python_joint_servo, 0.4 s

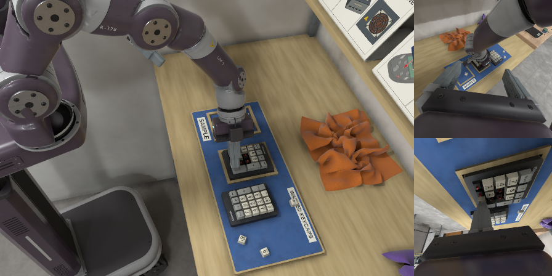R joints 3 33 71 44 -39 46 136, 434 -307 907, -14 -45 -88, 95 -30 1, 0. L joints -32 9 22 131 143 43 13, 367 -109 1161, 41 -74 -53, -87 -49 1, 94. Torso joints 832. Base. Camera 127 -725 1678, 29 54 -79, 88 -47 0
right.servo_j([0.046, 0.576, 1.239, 0.769, -0.677, 0.811, 2.366])
right.gripper.move(0.000)
left.servo_j([-0.551, 0.165, 0.389, 2.283, 2.489, 0.752, 0.226])
left.gripper.move(0.094)
torso.move(0.832)
base.move(0.000, 0.000, 0.000)

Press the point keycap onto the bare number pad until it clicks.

right.servo_j([0.116, 0.465, 1.273, 0.840, -0.719, 0.778, 2.295])
right.gripper.move(0.024)
left.servo_j([-0.554, 0.160, 0.388, 2.285, 2.492, 0.750, 0.226])
